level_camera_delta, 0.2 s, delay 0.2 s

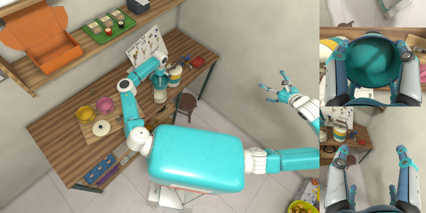R 575 675 491, -7 50 86, 99 12 1, 126, tips 0 -73 123, 72 0 123, 0 72 123, -72 0 123. L 28 1006 786, 1 100 0, 1 0 -100, 124, tips 0 69 123, 69 0 123, 0 -68 123, -68 0 124. Base. Camera 1252, 2 87 48, 100 -3 0

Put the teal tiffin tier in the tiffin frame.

R500500500500500500500 L500542500500500500485t500475504i455505502m502544501r542505502 B500500500
